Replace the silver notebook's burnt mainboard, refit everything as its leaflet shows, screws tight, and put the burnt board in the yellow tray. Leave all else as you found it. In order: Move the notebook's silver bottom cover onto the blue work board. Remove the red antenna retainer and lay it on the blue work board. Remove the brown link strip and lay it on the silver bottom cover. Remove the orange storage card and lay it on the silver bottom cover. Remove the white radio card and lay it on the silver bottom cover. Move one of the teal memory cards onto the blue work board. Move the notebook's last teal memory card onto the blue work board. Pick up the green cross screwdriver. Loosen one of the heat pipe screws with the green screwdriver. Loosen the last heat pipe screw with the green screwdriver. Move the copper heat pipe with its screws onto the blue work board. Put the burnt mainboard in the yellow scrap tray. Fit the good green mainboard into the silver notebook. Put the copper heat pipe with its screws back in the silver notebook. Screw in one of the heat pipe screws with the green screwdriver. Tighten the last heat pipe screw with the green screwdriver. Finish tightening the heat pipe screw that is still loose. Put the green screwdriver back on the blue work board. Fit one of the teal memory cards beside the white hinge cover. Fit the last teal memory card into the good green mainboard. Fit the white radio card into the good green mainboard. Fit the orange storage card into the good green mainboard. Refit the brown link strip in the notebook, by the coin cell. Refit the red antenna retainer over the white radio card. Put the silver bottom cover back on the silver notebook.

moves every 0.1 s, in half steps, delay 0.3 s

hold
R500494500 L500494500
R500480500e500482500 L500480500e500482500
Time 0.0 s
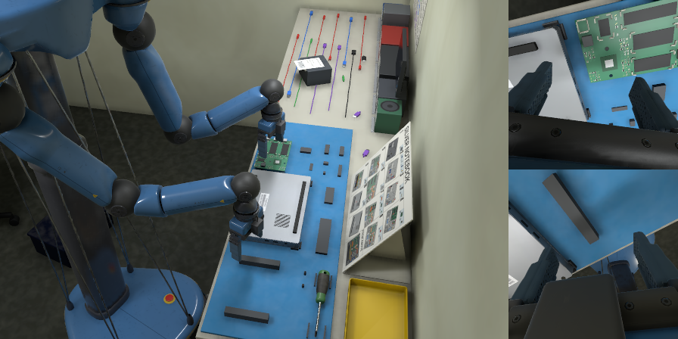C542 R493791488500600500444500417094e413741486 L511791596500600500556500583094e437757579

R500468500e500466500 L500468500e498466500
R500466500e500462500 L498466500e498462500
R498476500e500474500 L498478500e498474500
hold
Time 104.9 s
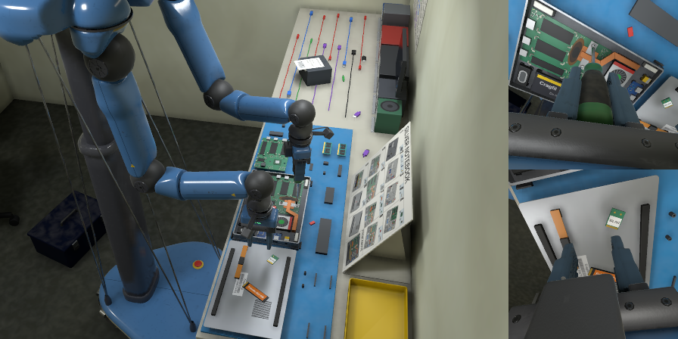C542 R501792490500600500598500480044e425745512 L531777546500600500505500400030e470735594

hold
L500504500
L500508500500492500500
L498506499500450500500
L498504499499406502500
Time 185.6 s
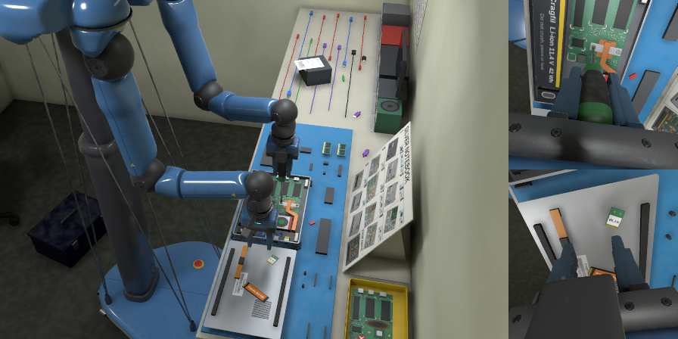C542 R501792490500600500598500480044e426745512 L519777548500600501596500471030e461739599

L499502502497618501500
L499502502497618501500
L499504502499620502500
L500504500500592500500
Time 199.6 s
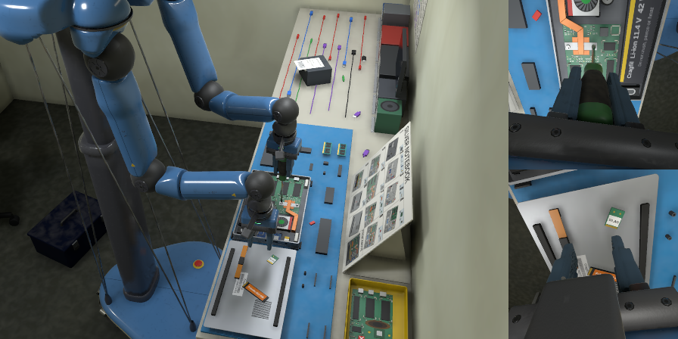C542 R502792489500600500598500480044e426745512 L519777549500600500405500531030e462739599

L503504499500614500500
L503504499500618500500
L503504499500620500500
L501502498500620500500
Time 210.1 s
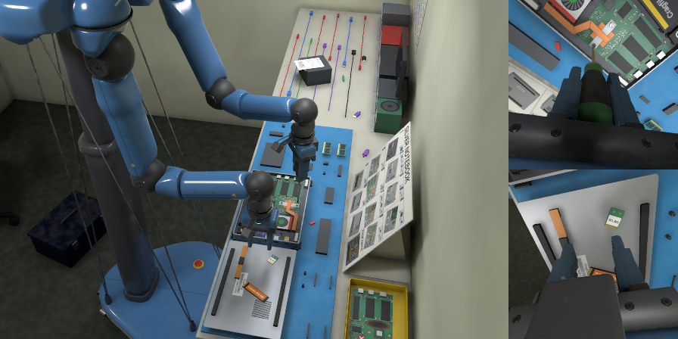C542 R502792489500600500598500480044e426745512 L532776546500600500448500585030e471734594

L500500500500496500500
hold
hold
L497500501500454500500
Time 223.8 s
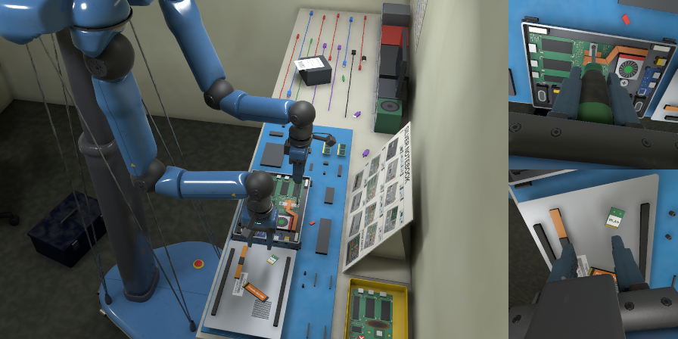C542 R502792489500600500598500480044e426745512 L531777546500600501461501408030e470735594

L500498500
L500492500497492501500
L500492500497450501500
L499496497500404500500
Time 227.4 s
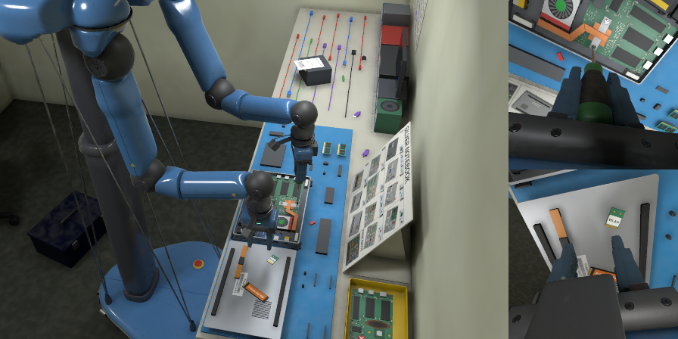C542 R502792489500600500598500480044e426745512 L532777546499600500502500600030e471734594

L499502497501618498500
L499502497500620500500
L500502500498620499500
L500502500498618499500
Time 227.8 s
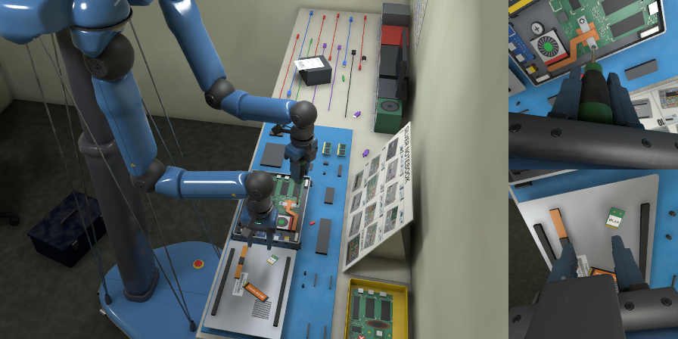C542 R502792490500600500598500480044e426745512 L532777545500600501586500552030e471734594

L498502499498618499500
L498502499498620499500
L498502499500620500500
L500502500500620500500
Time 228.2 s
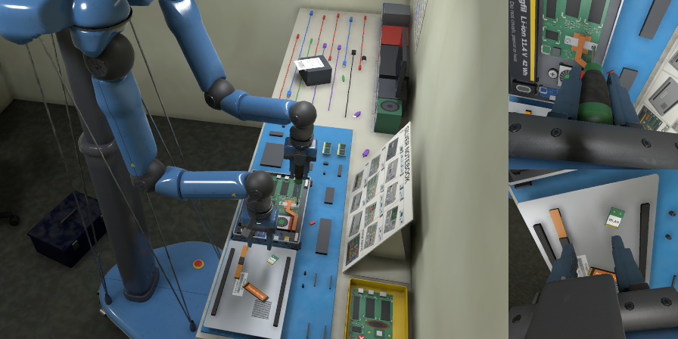C542 R502792489500600500598500480044e426745512 L532777546500600501597500476030e471734594

L500502500497618501500
L499502502497618501500
L499502502498620499500
L499502502500610500500
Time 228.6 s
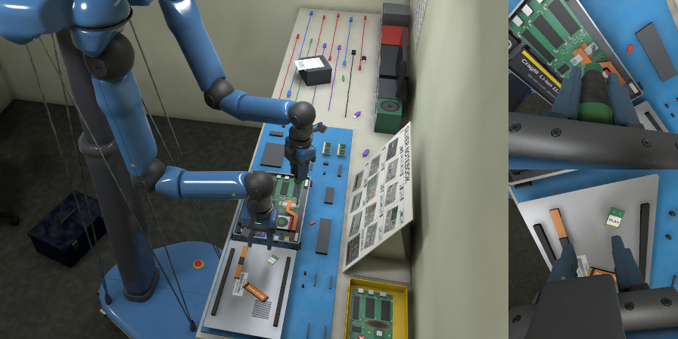C542 R502792489500600500598500480044e426745512 L531777546500600501541501409030e470735594

L500502500500568500500
L500502500499524502500
hold
hold
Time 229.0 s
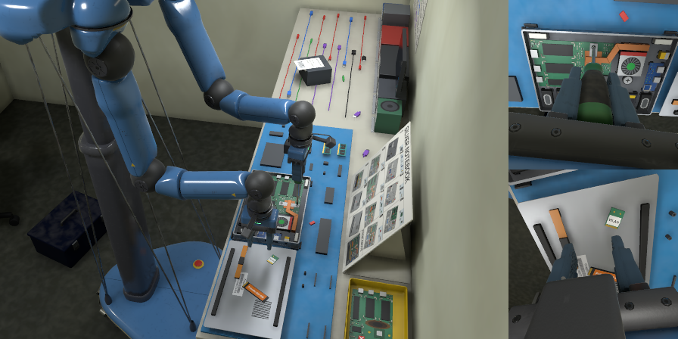C542 R502792489500600500598500480044e426745512 L531777546501600500461501408030e470735594

L500498500
L498494499500492500500
L498492499500450500500
L499494497500406500500
L501498498500386500500
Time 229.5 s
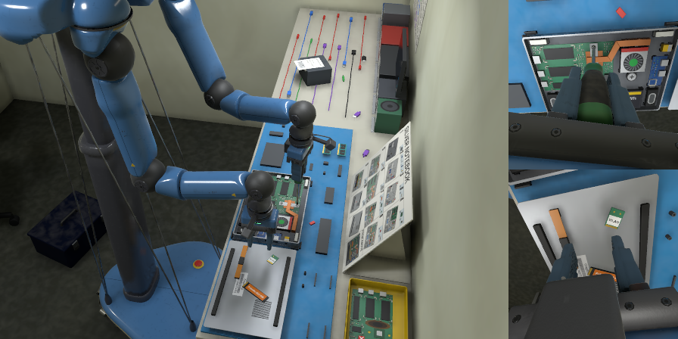C542 R502792489500600500598500480044e426745512 L532777546500600500457500410030e470735594

L500498500500382500500
L500498500500382500500
L501500498500382500500
L501500498500382500500
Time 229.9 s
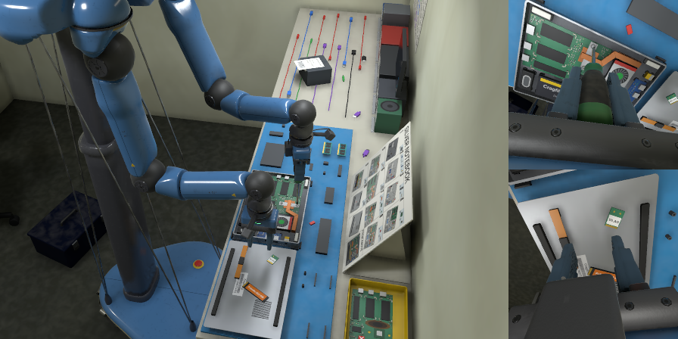C542 R502792489500600500598500480044e426745512 L531777546500600500515500401030e470735594

L501498498500382500500
L501498498500382500500
L502498501500382500500
L502498501500382500500
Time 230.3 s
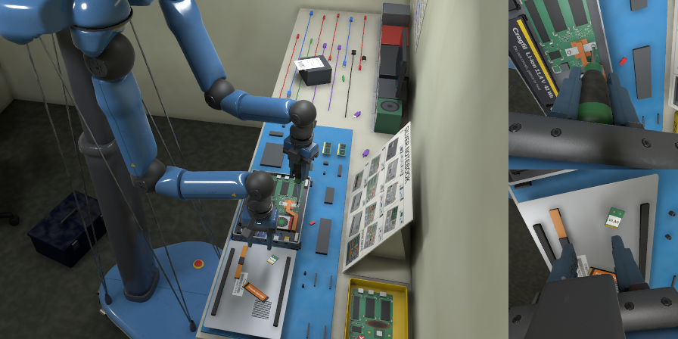C542 R502792489500600500598500480044e426745512 L532777545500600500587500450030e470735594

L502500501500382500500
L502500501500382500500
L501498503500382500500
L499498502500382500500
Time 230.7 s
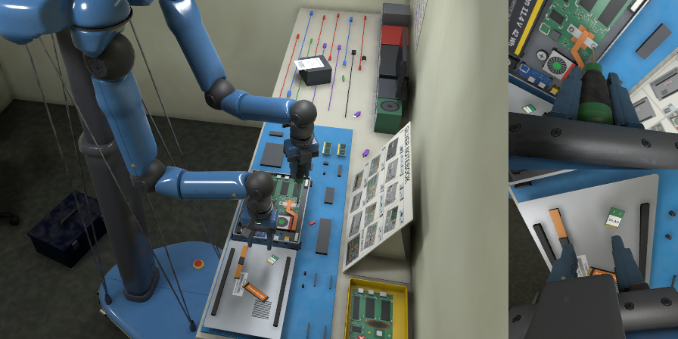C542 R502792489500600500598500480044e426745512 L532776545500600500588500547030e471734594

L499500502500382500500
L499500502500382500500
L499498502500382500500
L499498502500382500500
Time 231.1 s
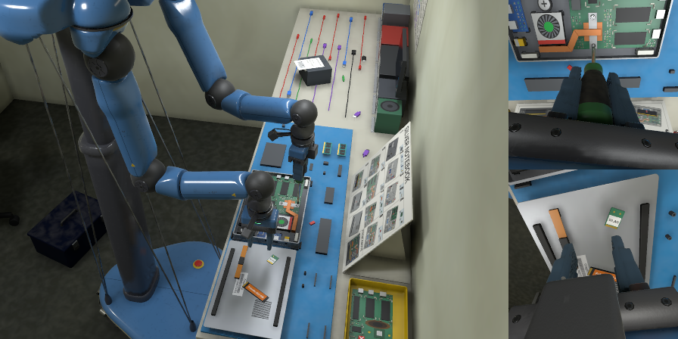C542 R502792489500600500598500480044e426745512 L532777546500600500518500598030e471734594

L499500502500382500500
L497500501500382500500
L497500501498392499500
L497504501498432499500
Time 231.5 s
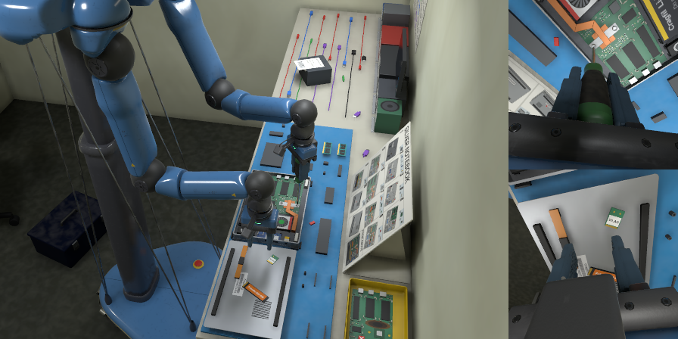C542 R502792489500600500598500480044e426745512 L532777546500600500435500576030e471734594

L499508502500484500500
L500506500500546500500
L501504498500594500500
L503504499500614500500
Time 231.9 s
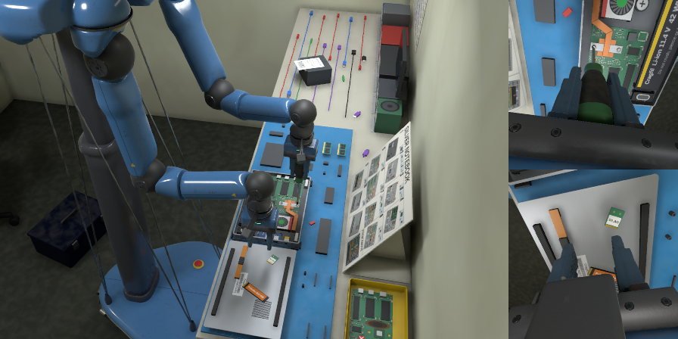C542 R502792489500600500598500480044e426745512 L532777546500600499403500523030e470735595

L503502499500618500500
L501502498500620500500
L501502498501620498500
L501502498501618498500
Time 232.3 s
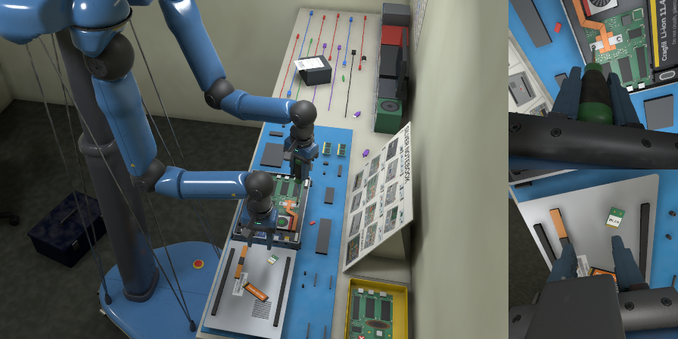C542 R501792489500600500598500480044e426745512 L532777546500600500431500572030e471735594

L501502498500618500500
L501502498500620500500
L501502498498620499500
L500502500498620499500
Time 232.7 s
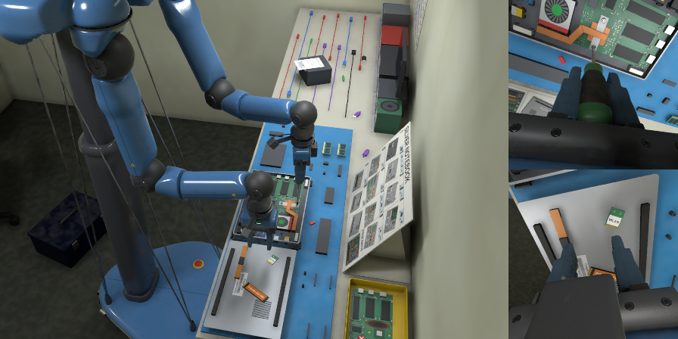C542 R501792489500600500598500480044e426745512 L532778546500600500513500599030e471734594

L498502499498620499500
L499502497498618499500
L499502497500618500500
L498502499498620499500
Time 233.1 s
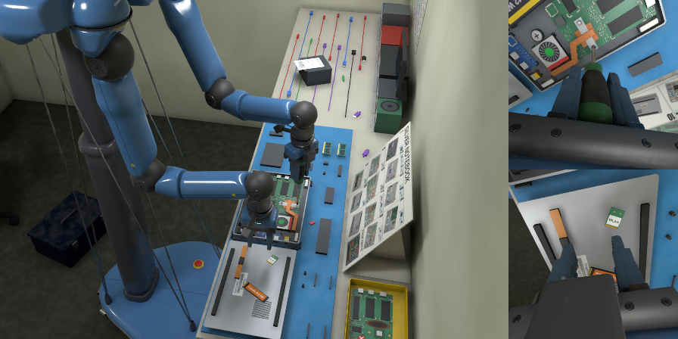C542 R502792490500600500598500480044e426745512 L532778546499600500586501551030e471734594

L498502499498620499500
L498502499498618499500
L500502500498618499500
L499502502497620501500
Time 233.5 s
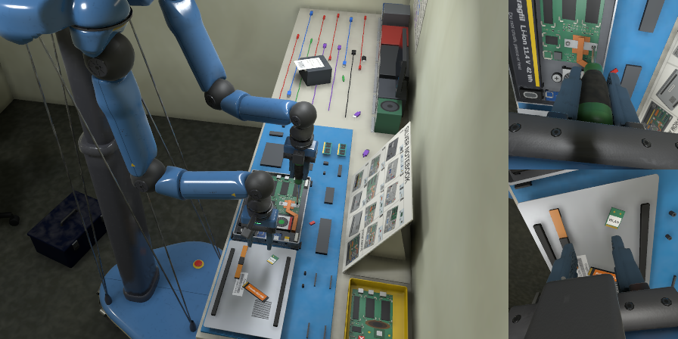C542 R502792489500600500598500480044e426745512 L532778546500600501594500465030e470734594

L499502502499620502500
L500502500500620500500
L500502500500610500500
L499502502497568501500
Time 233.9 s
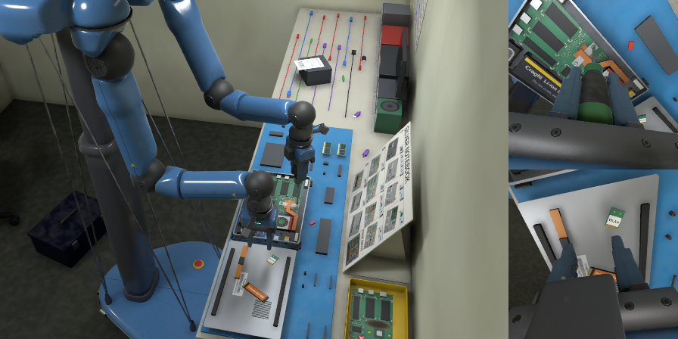C542 R502792490500600500598500480044e426745512 L531778546500600500531500405030e470735594

L499502502497524501500
hold
hold
L499498497
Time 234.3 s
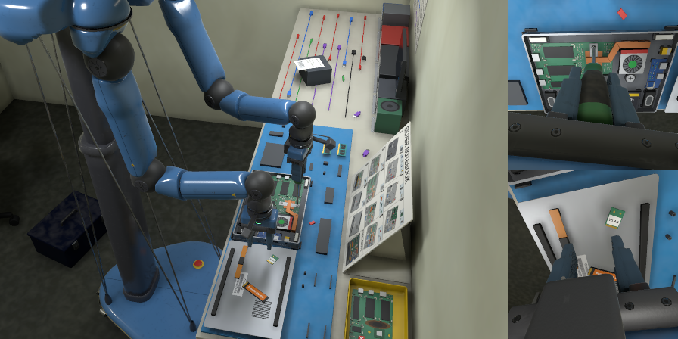C542 R502792489500600500598500480044e426745512 L531778546500600500458500409030e470735595

L499494497500490500500
L499492497500448500500
L498494499500406500500
L500498500500386500500
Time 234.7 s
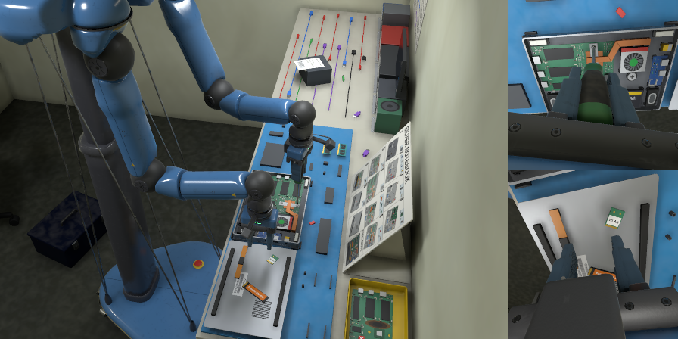C542 R502792489500600500598500480044e426745512 L531777546501600500459501409030e470735595

L501498498500382500500
L501498498500382500500
L501500498500382500500
L501500498500382500500
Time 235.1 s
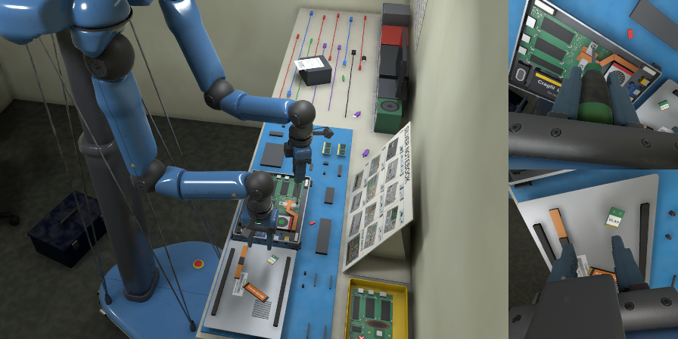C542 R502792489500600500598500480044e426745512 L531777546500600500526500403030e470735594

L502498501500382500500
L502498501500382500500
L500498500500382500500
L500498500500382500500
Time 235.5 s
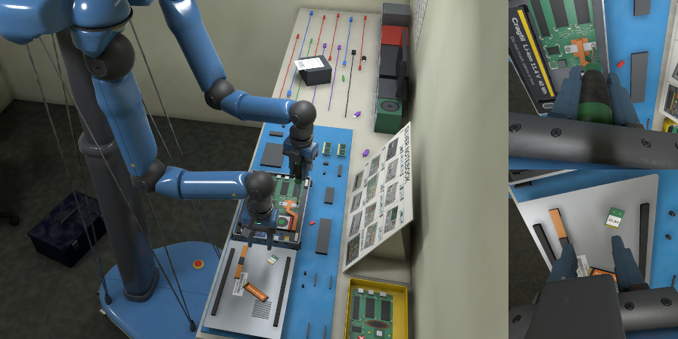C542 R502792489500600500598500480044e426745512 L532777545500600500596500470030e471734594

L502500501500382500500
L502500501500382500500
L502498501500382500500
L501498503500382500500
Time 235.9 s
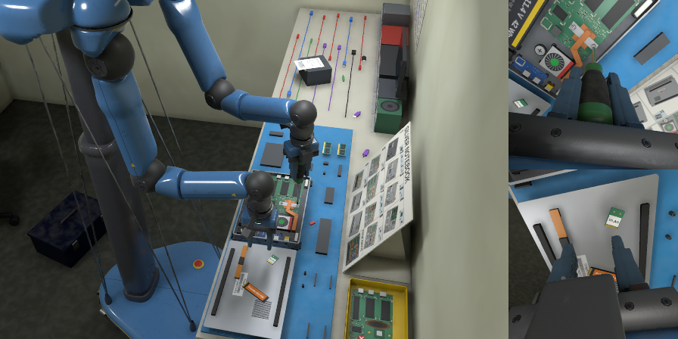C542 R502792489500600500598500480044e426745512 L532777545500600500583500556030e471734594

L499498502500382500500
L499500502500382500500
L499500502500382500500
L499500502500382500500
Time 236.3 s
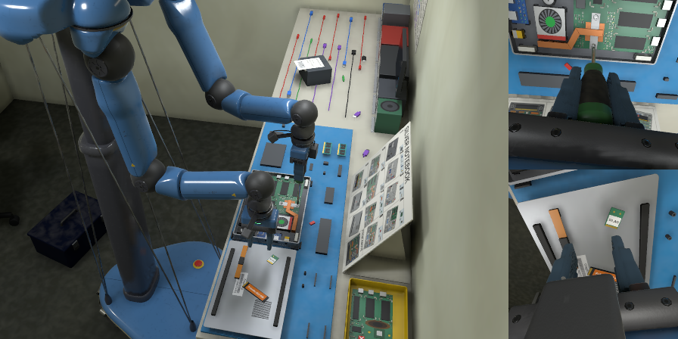C542 R502792489500600500598500480044e426745512 L532777546500600500519500598030e471734594

L499498502500382500500
L497498501500382500500
L497500501500390500500
L497504501501432498500
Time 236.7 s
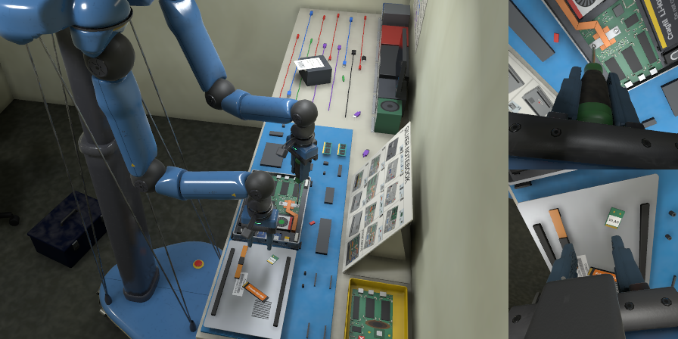C542 R502792489500600500598500480044e426745512 L532777546500600500435500576030e471734594

L499508502501484498500
L500506500500546500500
L502504501500594500500
L503504499500614500500
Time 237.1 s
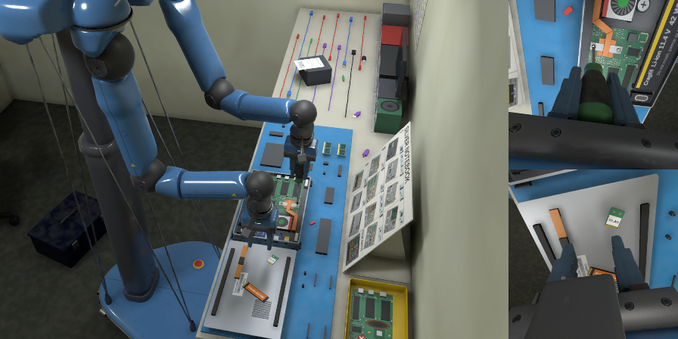C542 R502792489500600500598500480044e426745512 L532777546500600500403500524030e470735595

L503502499500620500500
L501502498500620500500
L501502498500618500500
L501502498501620498500
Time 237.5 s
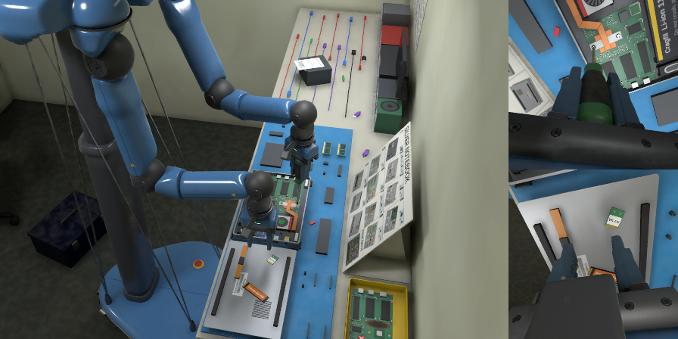C542 R502792489500600500598500480044e426745512 L532778546500600500449500586030e471734594

L501502498500620500500
L501502498500620500500
L500502500498620499500
L498502499498620499500
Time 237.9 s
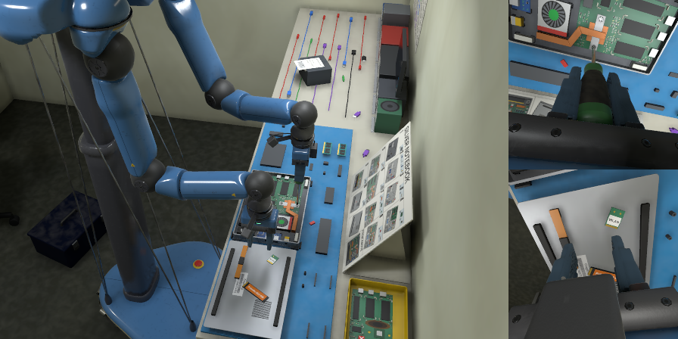C542 R501792489500600500598500480044e426745512 L532778546499600500535500594030e471734594

L499502497498618499500
L499502497501618498500
L498502499498620499500
L500502500498620499500
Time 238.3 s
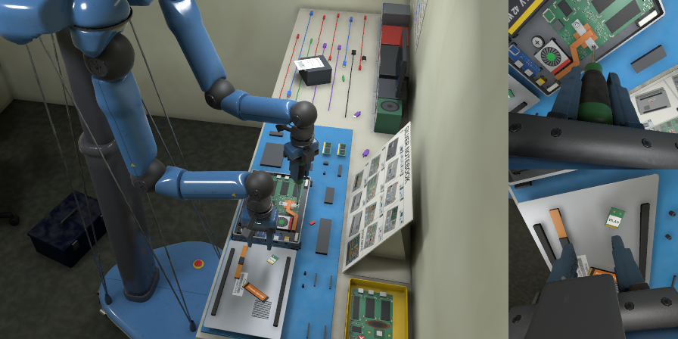C542 R502792490500600500598500480044e426745512 L532778546499600500595500532030e471734594

L500502500498620499500
L500502500498620499500
L500502500498620499500
L500502500500620500500
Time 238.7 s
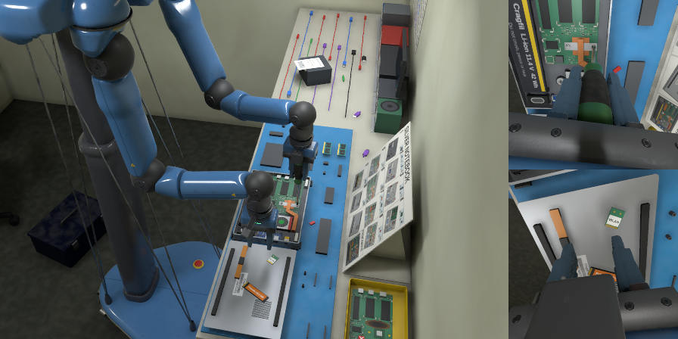C542 R502792489500600500598500480044e426745512 L531778546500600501584500446030e470735594

L500502500500622500500
L499502502498620499500
L499502502497612501500
L500502500499570502500
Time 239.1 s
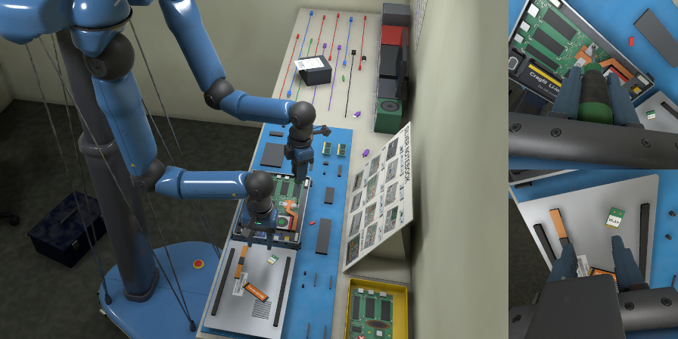C542 R502792489500600500598500480044e426745512 L531778546500600501509501400030e470735594

L500502500500526500500
hold
hold
L500498500
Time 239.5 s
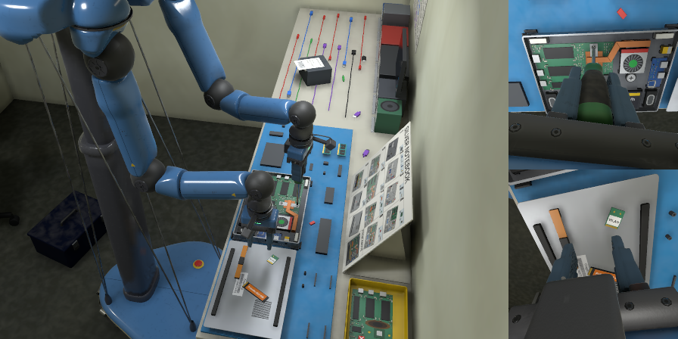C542 R502792490500600500598500480044e426745512 L531778546500600500457501410030e470735594

L500492500499492502500
L498492499499454502500
L499492497500412500500
L498496499500392500500
L498498499500390500500
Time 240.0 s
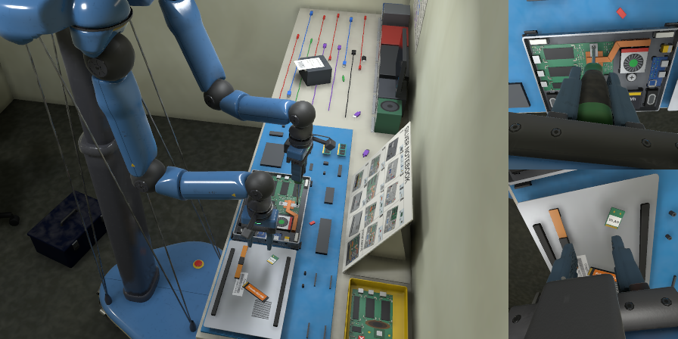C542 R502792489500600500598500480044e426745512 L532777546500600500464500407030e470735594

L501500498500390500500
L501500498500390500500
L501500498500390500500
L501498498500388500500
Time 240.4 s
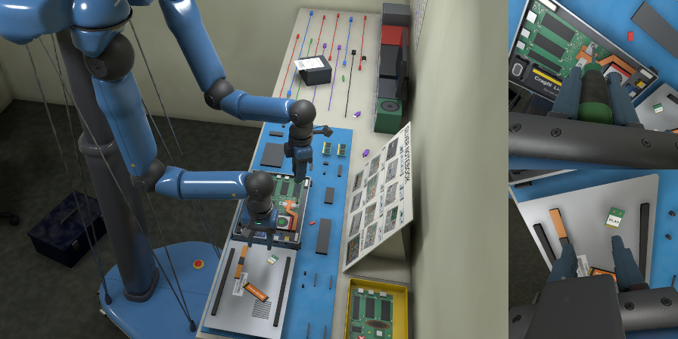C542 R502792489500600500598500480044e426745512 L531777546500600500532500405030e470735594

L502498501500388500500
L502498501500390500500
L502500501500390500500
L502500501500390500500
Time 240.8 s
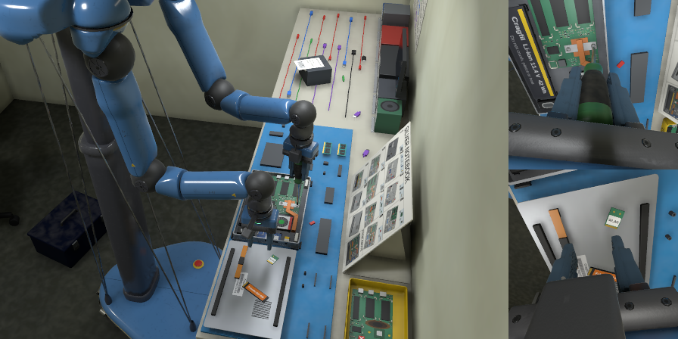C542 R502792489500600500598500480044e426745512 L532777545500600500596500470030e470734594

L502498501500388500500
L500498500500390500500
L500498500500390500500
L499500502500396500500
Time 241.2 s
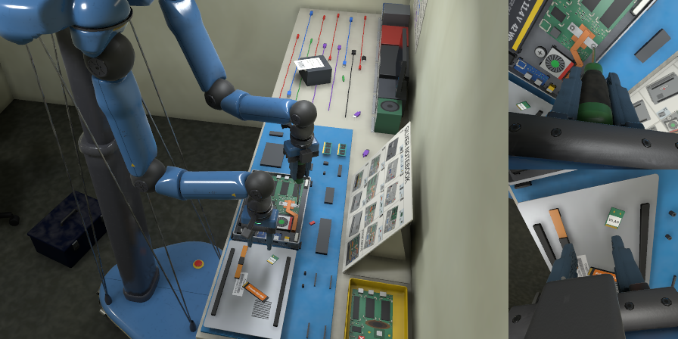C542 R502792489500600500598500480044e426745512 L532777545500600500591500542030e471734594

L499504502500436500500
L499508502500486500500
L500506500500544500500
L501504498500588500500
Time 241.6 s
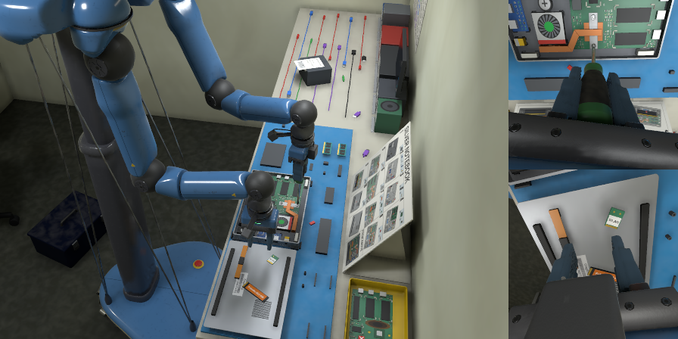C542 R502792489500600500598500480044e426745512 L532777546500600500525500597030e471734594

L501502498500608500500
L501502498500612500500
L498502499498612499500
L498502499498614499500
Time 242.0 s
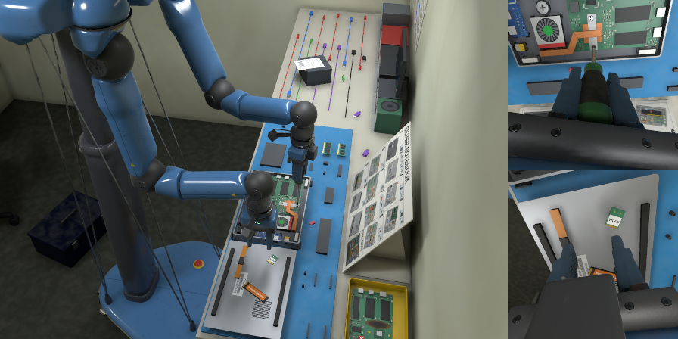C542 R501792489500600500598500480044e426745512 L532778546499600500561500579030e471734594

L498502499499614497500
L498502499499614497500
L500502500500614500500
L499502502500614500500
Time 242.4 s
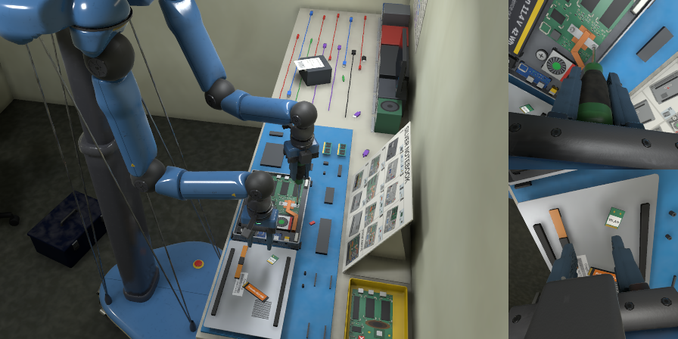C542 R502792489500600500598500480044e426745512 L532778545499600500598501518030e471734594

L499502502500614500500
L499502502500614500500
L499502502498614499500
L499502502498614499500
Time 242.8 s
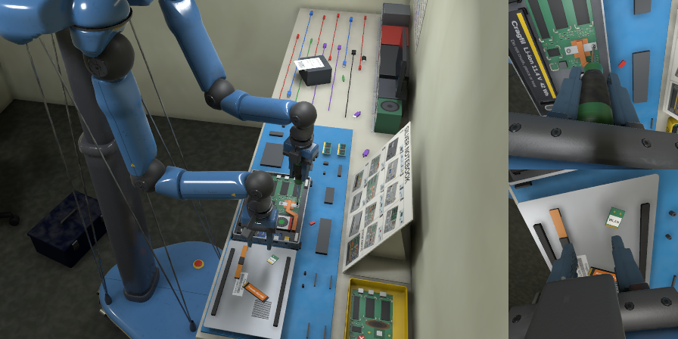C542 R502792489500600500598500480044e426745512 L531778546500600500572500431030e470735594

L499502502500616500500
L499502502501608498500
L500502500500570500500
L500502500500528500500
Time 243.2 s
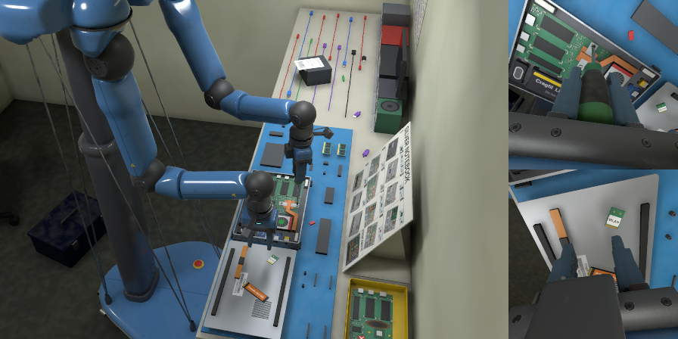C542 R502792489500600500598500480044e426745512 L531778546500600500508500400030e470735594

hold
hold
hold
L500494500
